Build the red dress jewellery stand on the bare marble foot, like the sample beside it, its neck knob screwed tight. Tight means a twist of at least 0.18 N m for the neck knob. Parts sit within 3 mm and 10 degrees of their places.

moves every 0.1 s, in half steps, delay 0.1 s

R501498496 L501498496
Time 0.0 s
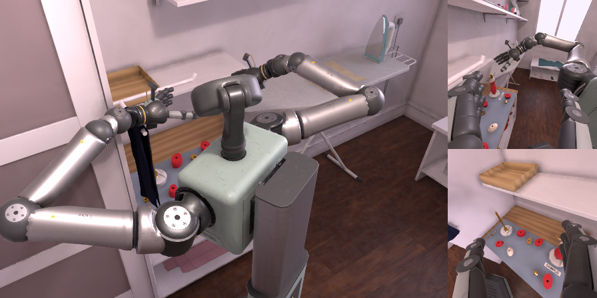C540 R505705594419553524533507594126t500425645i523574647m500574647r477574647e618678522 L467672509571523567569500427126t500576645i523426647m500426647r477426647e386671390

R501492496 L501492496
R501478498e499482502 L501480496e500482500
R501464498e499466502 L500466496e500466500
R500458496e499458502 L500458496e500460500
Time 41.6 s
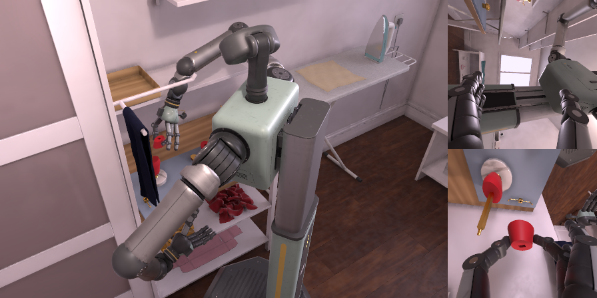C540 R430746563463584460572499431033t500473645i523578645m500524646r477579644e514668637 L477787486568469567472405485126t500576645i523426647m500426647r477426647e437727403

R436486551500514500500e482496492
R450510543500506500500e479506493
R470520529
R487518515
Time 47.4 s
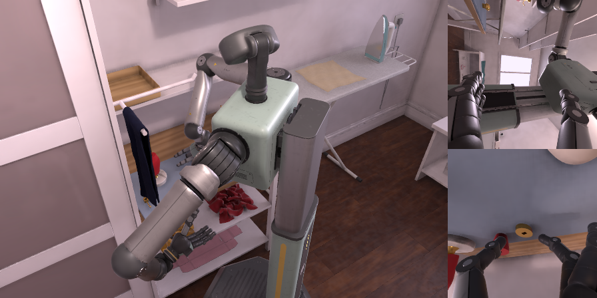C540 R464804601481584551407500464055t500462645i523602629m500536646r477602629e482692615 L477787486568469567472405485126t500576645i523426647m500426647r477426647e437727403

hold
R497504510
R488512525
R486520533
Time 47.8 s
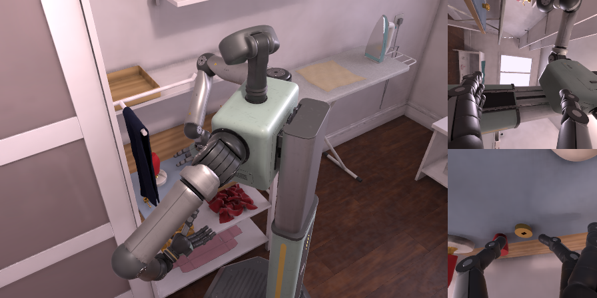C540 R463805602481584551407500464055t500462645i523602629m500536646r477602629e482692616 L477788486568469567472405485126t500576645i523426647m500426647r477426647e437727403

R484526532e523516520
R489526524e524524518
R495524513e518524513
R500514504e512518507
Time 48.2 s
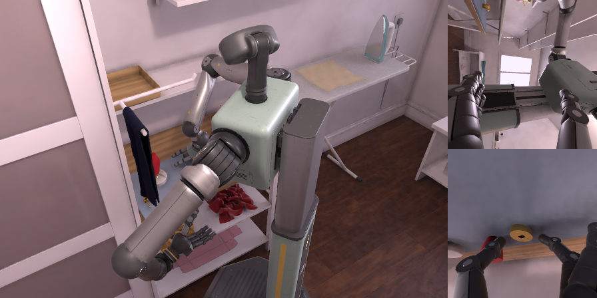C540 R460810608481584551407501464055t500462645i523602629m500536646r477602629e487695620 L477787486568469567472405485126t500576645i523426647m500426647r477426647e437727403

Re505508503
hold
hold
R502502501t500502500m500498500
R502504501t500506500m500494500e509512505
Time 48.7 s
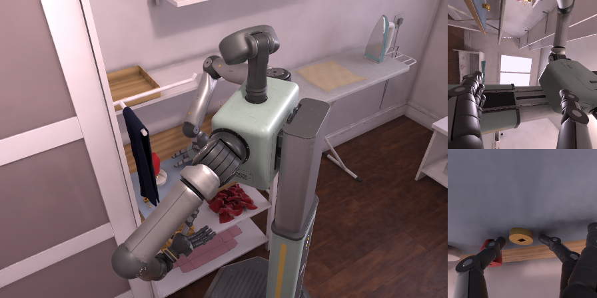C540 R460812609481584551407500464055t500462645i523602629m500536646r477602629e488697621 L477788486568469567472405485126t500576645i523426647m500426647r477426647e437727403

Rt500509500m500491500e510512506
Rt500512500m500488500
Rt500512500m500488500
Rt500512500m500488500
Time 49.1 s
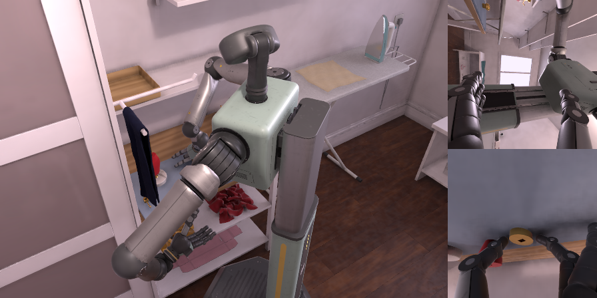C540 R460812609481584551407500464044t500467645i523602629m500529647r477602629e490698622 L477787486568469567472405485126t500576645i523426647m500426647r477426647e437726403

Rt500512500m500495500
Rt500504499m500496499
R498504499t500509497i500497503m500488496r500496503
Rt500514495i500494505m500480492r500494505
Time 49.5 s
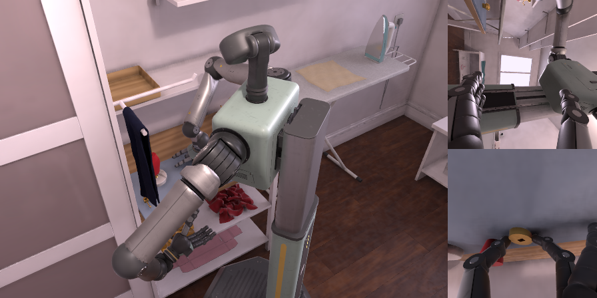C540 R460812609481584551407501464035t500470646i523602629m500523647r477602629e490698622 L477788486568469567472405485126t500576645i523426647m500426647r477426647e437727403

Rt500516495i500494505m500479492r500494505
R501500498t500517495i500494505r500494505
R501486498i500494505r500494505e512500511
R500472500t500517495i500493505r500493505
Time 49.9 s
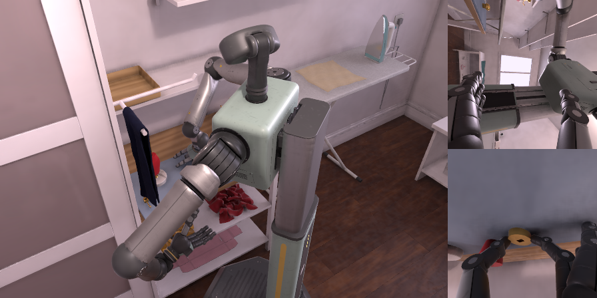C540 R460812609481584551407501464032t500471645i523596635m500521646r477595635e490698621 L477788486568469567472405485126t500576645i523426647m500426647r477426647e437727403

R502476501t500512497i500493505m500486495r500493504
Rt500508498i500493504m500491497r500493504
Ri500494504r500493504
Ri500495503r500493504
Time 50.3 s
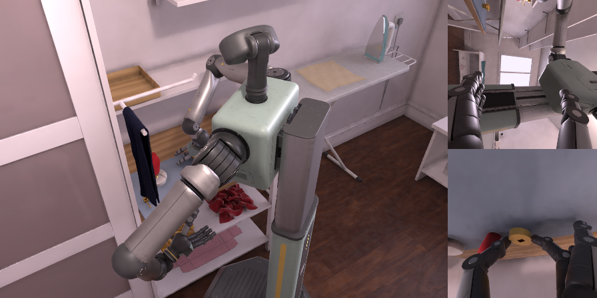C540 R460808609481584551407500464033t500472645i523587641m500523646r477587640e491697623 L477787486568469567472405485126t500576645i523426647m500426647r477426647e437727403

R501494498t500507498i500496502m500489497r500493504
R498472496
R493446492500498500500
R485426487500488500500i500498501r500498501e490438501
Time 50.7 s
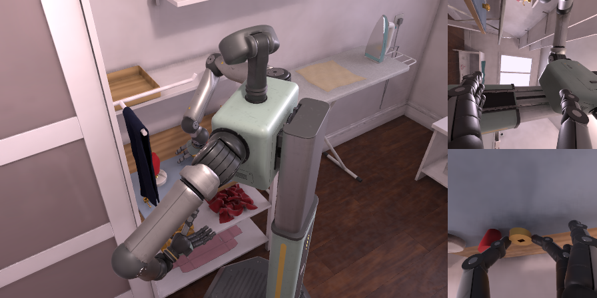C540 R459804608480584551407500464033t500472645i523582643m500523647r477580645e491696623 L477788486568469567472405485126t500576645i523426647m500426647r477426647e437727403

R479418481500474500500e491418500
R476424477500462500500i500497501e510428510
R477434480500456500500e535450527
R478440483500452500500t500508498i500498501m500487496e556464539
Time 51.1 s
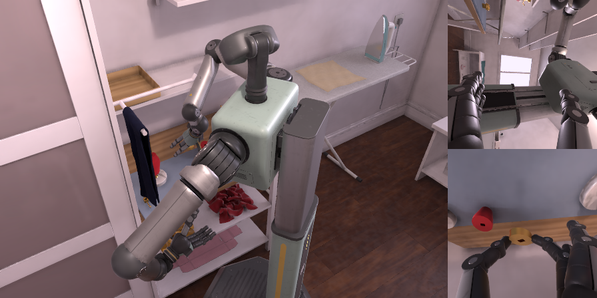C540 R454787604470584545417500444033t500472645i523580644m500523647r477578645e491681625 L477788486568469567472405485126t500576645i523426647m500426647r477426647e437727403

R478444483499450502500t500510498i500499501m500484495e567474545
R477444480499452502500t500511497m500482494e577480543
R477444480500452500500t500513497i500499500m500480493e577484539
R474444481500452500500t500514496m500479492e575484533
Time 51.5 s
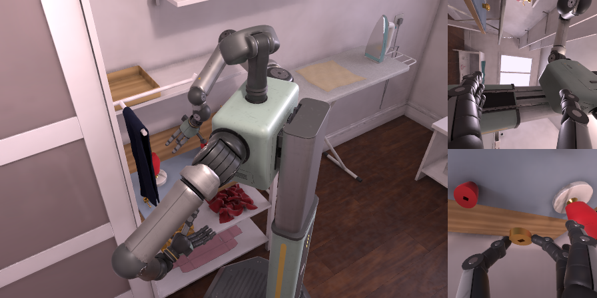C540 R448775599455584531443500418032t500472645i523579645m500522646r477578645e505674633 L477788486568469567472405485126t500576645i523426647m500426647r477426647e437727403

R472444480499452502500t500515496m500478492e572482527
R473442478499450502500r500499500
R473442478500450500500t500514496
R471444479500450500500
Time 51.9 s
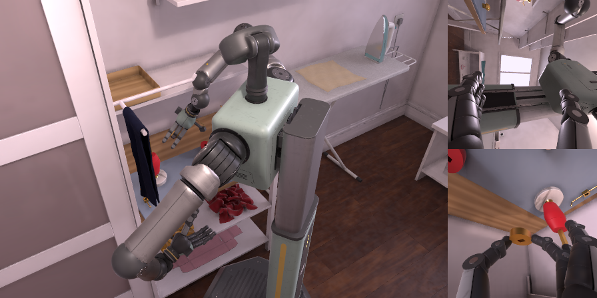C540 R442763594447584513476500403031t500473645i523578645m500522646r477578645e520670639 L477788486568469567472405485126t500576645i523426647m500426647r477426647e437727403

R467446477499450502500
R466452474499450502500t500512497i500499500m500481493
R463452472502452501500t500510497m500483494e498480496
R453452464500452500500t500509498m500485495e476474489
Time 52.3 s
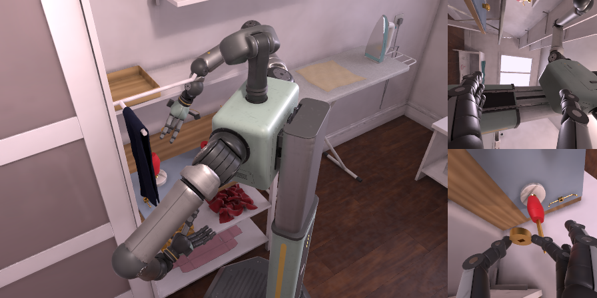C540 R434751589446583492514499401031t500473645i523577645m500522646r477577645e528668641 L477788486568470567472405485126t500576645i523426647m500426647r477426647e437727403

R447458456500456500500t500507498m500487496e457476483
R443474451500468500500t500506499m500489497e438482476
R441488450499484502500i500501500
R457506462
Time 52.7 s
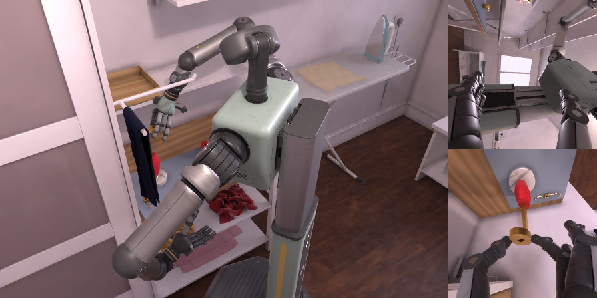C540 R422744579450584477541500409032t500472645i523577645m500522647r477577645e519662637 L477787486568469567472405485126t500576645i523426647m500426647r477426647e437727403

R473516475r500501500
R490516490
R501514498
R504512500
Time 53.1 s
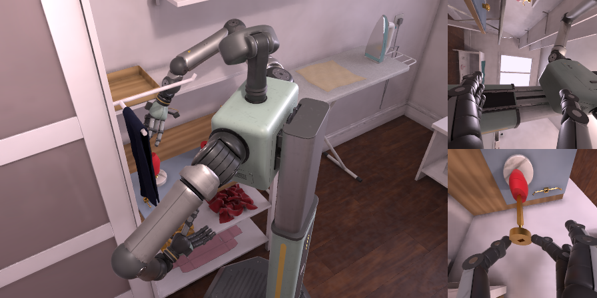C540 R416747574450583477541500409032t500472645i523578645m500522647r477578645e510663634 L477788486568469567472405485126t500576645i523426647m500426647r477426647e437727403

R504510500
R503506499
R503502499
hold
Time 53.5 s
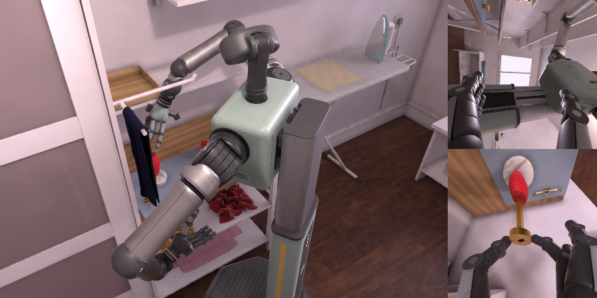C540 R417749574450583477541500409032t500472645i523578645m500522647r477578645e510665634 L477788486568469567472405485126t500576645i523426647m500426647r477426647e437727403

hold
R503510502500494500500
R504522505498492499500
R502532504498494499500
R502540501
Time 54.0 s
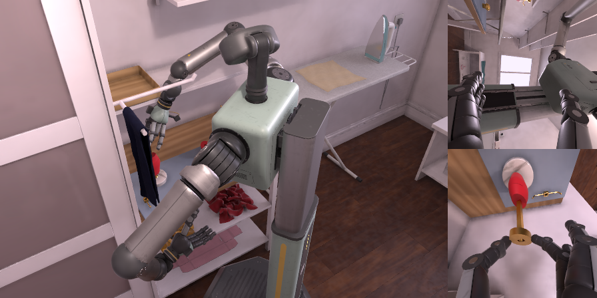C540 R417753575451583474545499411032t500472645i523578645m500522647r477578645e510667634 L477788486568469567472405485126t500576645i523426647m500426647r477426647e437727403

R503556499e482524495
R502570501
R502568501t500507498m500488496
R503558502
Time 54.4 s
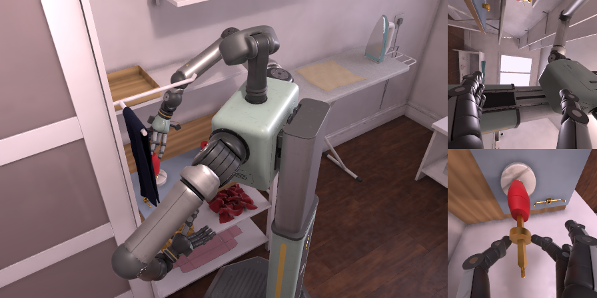C540 R417766575452584474545499411031t500473645i523578645m500522647r477578645e507672634 L477788486568469567472405485126t500576645i523426647m500426647r477426647e437727402

R502544501m500489497
R502528501t500506499
R503512499
hold
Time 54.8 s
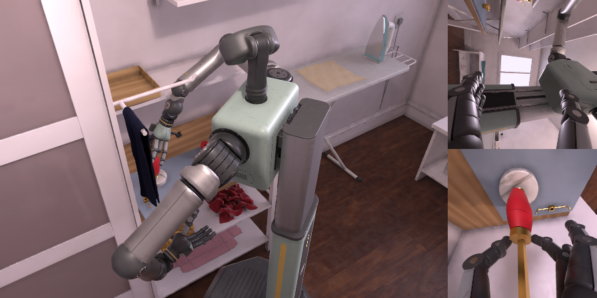C540 R417775575451583474545499411031t500473645i523578645m500522647r477578645e505679634 L477788486568469567472405485126t500576645i523426647m500426647r477426647e437727402

R502498501
R502498501
Rt500505499m500492498
Rt500502499m500497499
Rt500499500m500501500
R503496499
Rt500499500
Rt500498500m500501500
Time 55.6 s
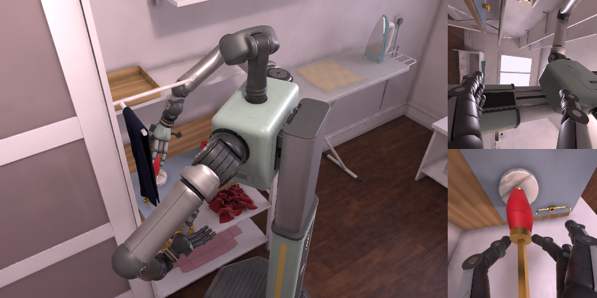C540 R417775575451583474545499411034t500471645i523578645m500524647r477578645e505679634 L477788486568469567472405485126t500576645i523426647m500426647r477426647e437727403

Rt500496500m500503500
Rt500493500i500508496m500508500r500508496
R505498503t500491500i500516491m500511500r500514492
R520496509t500490500i500517490m500512500r500517489
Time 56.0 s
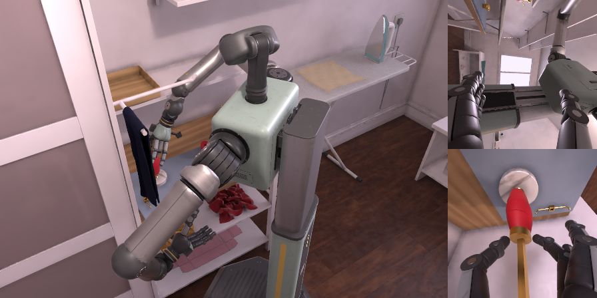C540 R417775575451583474545499411041t500468645i523580644m500527647r477580644e505679634 L477788486568469567472405485126t500576645i523426647m500426647r477426647e437727403

R536494518500502500500t500491500i500515490m500510500r500515489
R556494532500510496500t500495500i500510492r500511492e542492519
R572498543499520490500i500506495r500507495e554488522
R573500546495538484500i500504497e546490517
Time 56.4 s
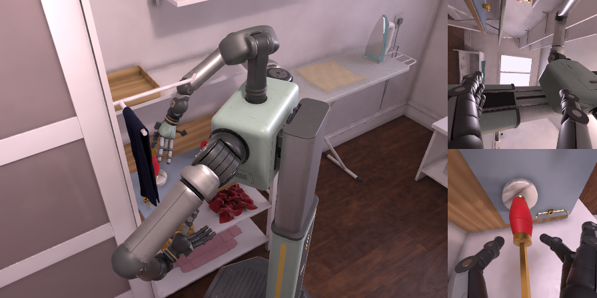C540 R424774579452584476542498409062t500459645i523599633m500539647r477599632e512678637 L477787486568469567472405485126t500576645i523426647m500426647r477426647e437726403

R567504545495556476500r500501499e527490509
R560508543496566475500e508490502
R557514541497568477500r500501499e498494499
R553516544499568481500i500501499r500502498
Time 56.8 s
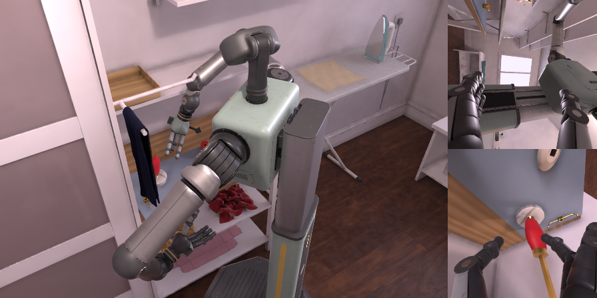C540 R439776589458590490504491400064t500458645i523602630m500540647r477601631e520676640 L477788486568470567472405485126t500576645i523426647m500426647r477426647e437727403

R552518546503568483500
R552520546505570487500
R551522545506570490500e473502491
R549524544506570494500e471506490
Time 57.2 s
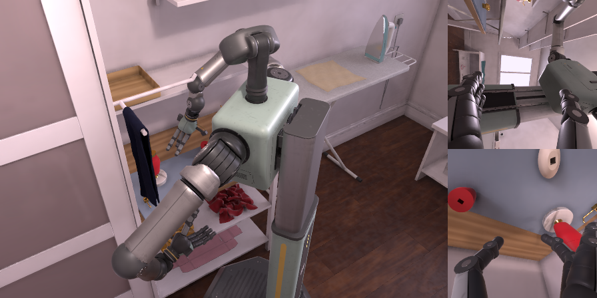C540 R451780600470595510453494412064t500458645i523601630m500540647r477601631e519676639 L477787486568469567472405485126t500576645i523426647m500426647r477426647e437727403

R549524548508572498500r500503497e469508489
R550528546512572500500
R548526545512568502500
R552534546512558502500
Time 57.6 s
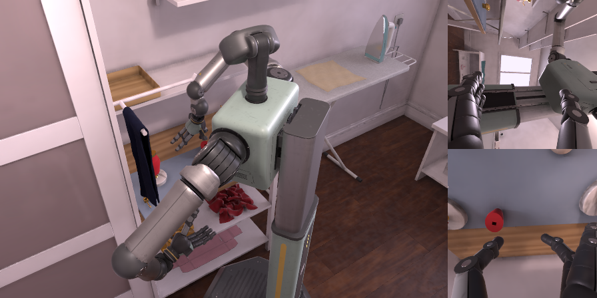C540 R461785610482594528414499449064t500458645i523601630m500540647r477601631e514678638 L477787486568469567472405485126t500576645i523426647m500426647r477426647e437727403

R551536547511544504500
R537536537507524504500
R523532524
R512518511
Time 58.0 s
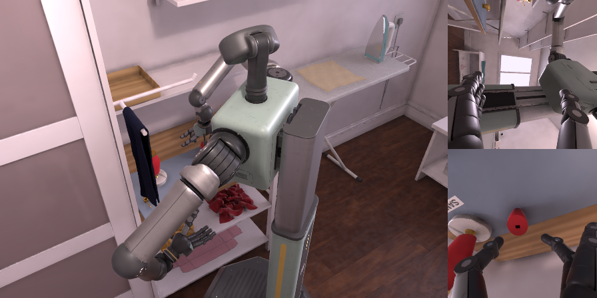C540 R471793620492591540402500480064t500458645i523601630m500540647r477601631e514684638 L477788486568469567472405485126t500576645i523426647m500426647r477426647e437727403

hold
hold
hold
hold
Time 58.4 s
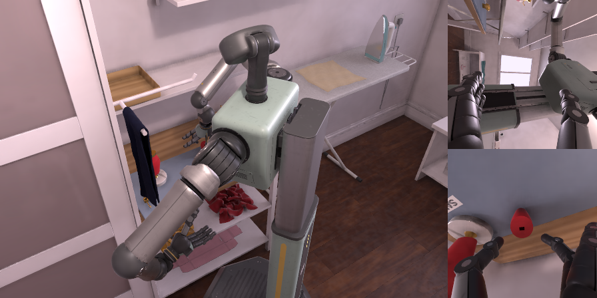C540 R472796622492591540402500480064t500458645i523601630m500540647r477601631e515685638 L477788486568469567472405485126t500576645i523426647m500426647r477426647e437727403

hold
R501514503e492502498
R501530507e493512496
R501538507e501530498
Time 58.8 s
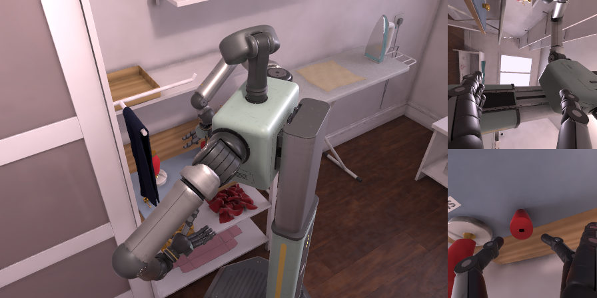C540 R472798622492591540402500480064t500458645i523601630m500540647r477601631e515685638 L477788486568469567472405485126t500576645i523426647m500426647r477426647e437727403

R502538505e509538500
R502532504e505534496
R501522503
hold
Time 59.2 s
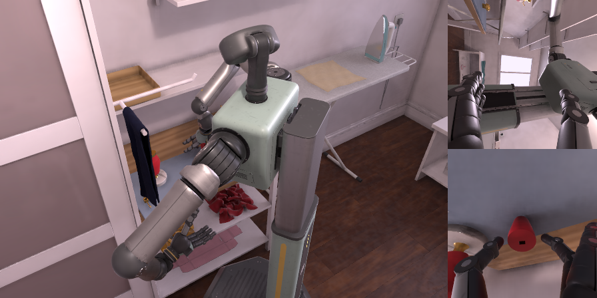C540 R472806623492591540402500480064t500458645i523601630m500540647r477601631e515692638 L477788486568470567472405485126t500576645i523426647m500426647r477426647e437727403

hold
hold
R500500500t500503500m500497500r500502498
R500502500t500507500m500493500
Rt500510500m500490500
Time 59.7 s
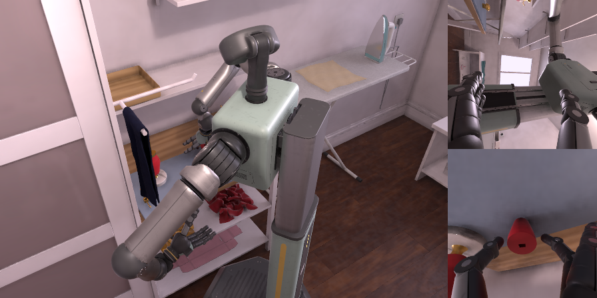C540 R472807623492591540402500480063t500458645i523601630m500540647r477600631e515693638 L477787486568469567472405485126t500576645i523426647m500426647r477426647e437727403

Rt500512500m500489500
Rt500505500m500496500
Rt500505499i500500499m500492498r500502498
Rt500509497i500498502m500484495r500499501
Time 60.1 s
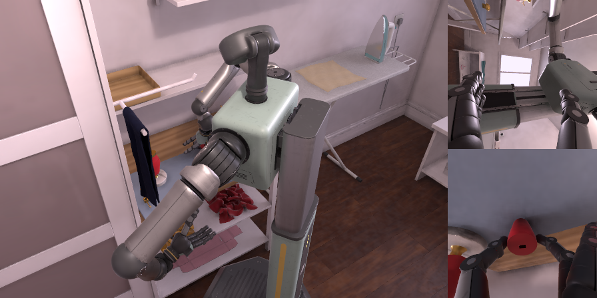C540 R472807623492591540402500480044t500468645i523601630m500530647r477600632e515693638 L477788486568469567472405485126t500576645i523426647m500426647r477426647e437727403

R501496498t500515495i500495504m500476492r500496503
R500486500t500515496i500494505r500494505
R500474500t500517495i500493505m500476492r500493505
R502480501t500516496i500493505r500493505
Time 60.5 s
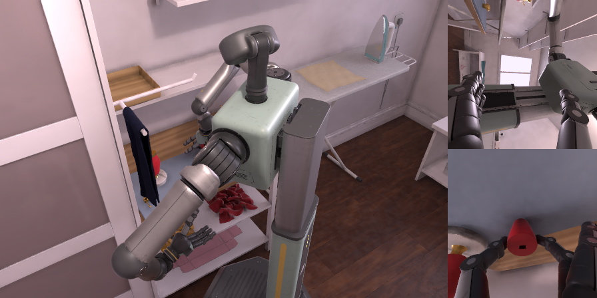C540 R472806623491591540402500480039t500470644i523596635m500527646r477596635e516692638 L477788486568469567472405485126t500576645i523426647m500426647r477426647e437727403

R503492499
Ri500494504r500494503
hold
R503498495r500495503
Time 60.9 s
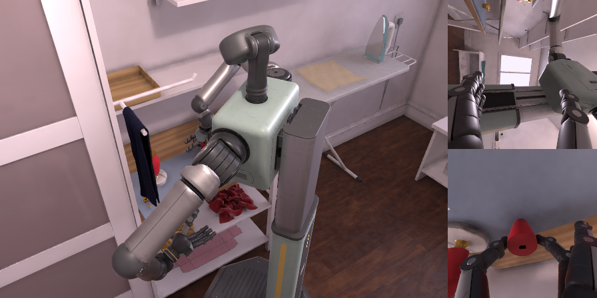C540 R472803624492591540402500480039t500470644i523589640m500527646r477588640e516691638 L477788486568469567472405485126t500576645i523426647m500426647r477426647e437727403

R511490476r500494503
R517478454500498500500
R510462434500486500500
R498452427501472498500r500496502
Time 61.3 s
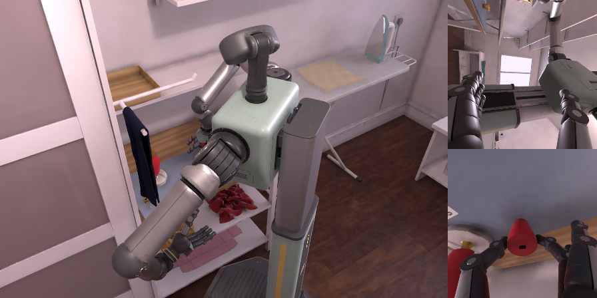C540 R473802620491591540402500480039t500470644i523586642m500527646r477582643e514691638 L477788486568470567472405485126t500576645i523426647m500426647r477426647e437727403

R486450439501460498500e472476489
R480454454500454500500e492470498
R477456464498452499500
R475458467498450499500
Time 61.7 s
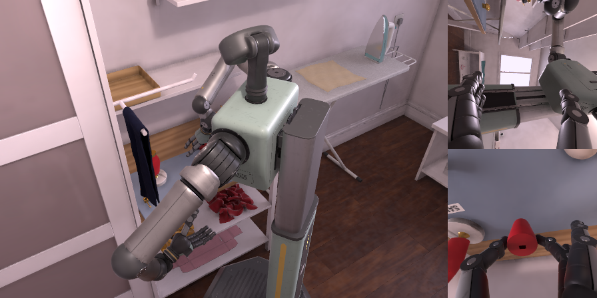C540 R471791605481591536412500453039t500470644i523586642m500527646r477578645e509686636 L477788486568469567472405485126t500576645i523426647m500426647r477426647e437727403

R474460469498450499500
R470460472500452500500
R466458474500452500500
R464456478497450501500e533476514
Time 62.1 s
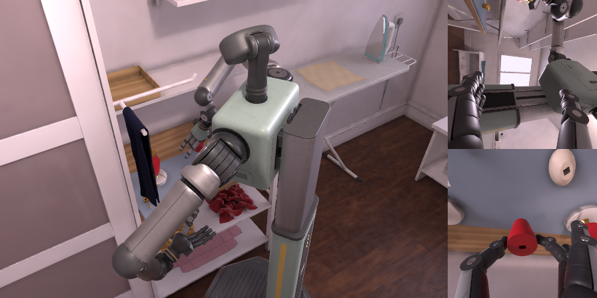C540 R464782598470592526435500424039t500470644i523586642m500527646r477578645e514681638 L477788486568469567472405485126t500576645i523426647m500426647r477426647e437727403

R463456479497450501500
R462458481497452501500
R462458481498450499500
R463458479500452500500
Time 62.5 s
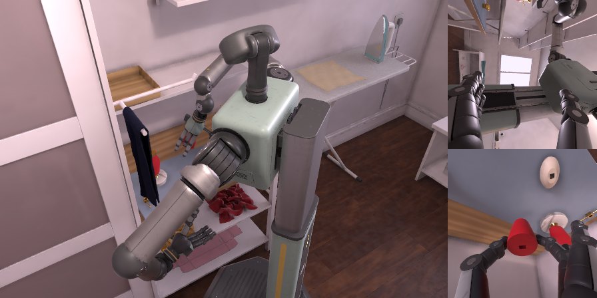C540 R455773593463592512468499405039t500470644i523586642m500527646r477578645e521677640 L477788486568469567472405485126t500576645i523426647m500426647r477426647e437727403

R463458479499452502500
R464460478497450501500e507482499
R463458479497450501500e501480498
R463456479497450501500e492478493
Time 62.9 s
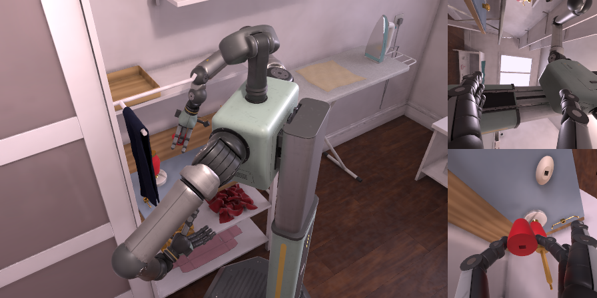C540 R447764588461592497505499400039t500470644i523586642m500527646r477578645e524673641 L477788486568469567472405485126t500576645i523426647m500426647r477426647e437727403

R462456481499452502500e486480492
R461456483500452500500
R462454481500450500500
R462452481497450501500
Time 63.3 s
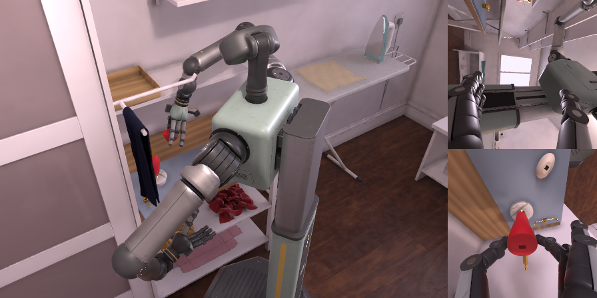C540 R438755584465592482541498409039t500470644i523586642m500527646r477578645e521668639 L477787486568469567472405485126t500576645i523426647m500426647r477426647e437727403

R456444480497452501500
R450442479499458502500
R438452476499470502500
R433470476500482500500e431476459
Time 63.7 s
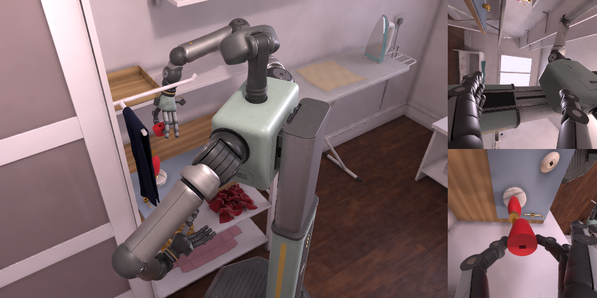C540 R429744579474592470571497429039t500470644i523586642m500527646r477578645e513663635 L477787486568469567472405485126t500576645i523426647m500426647r477426647e437727403

R449496480
R468514487
R490518494
R500512500
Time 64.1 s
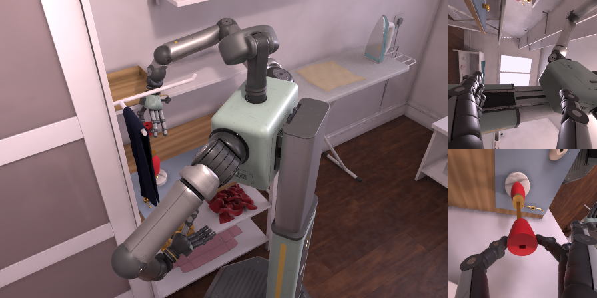C540 R417742575477592468576497435039t500470644i523586642m500527646r477578645e502660628 L477788486568469567472405485126t500576645i523426647m500426647r477426647e437727403

R502510501
R503512499
R503508499
hold
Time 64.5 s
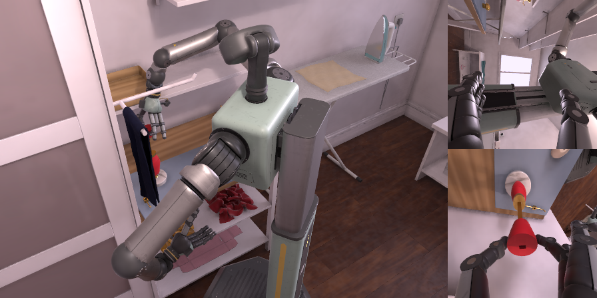C540 R416745575476592468576497435039t500470644i523586642m500527646r477578645e501662628 L477787486568469567472405485126t500576645i523426647m500426647r477426647e437727403

hold
hold
hold
R503508502500498500500
R502520504
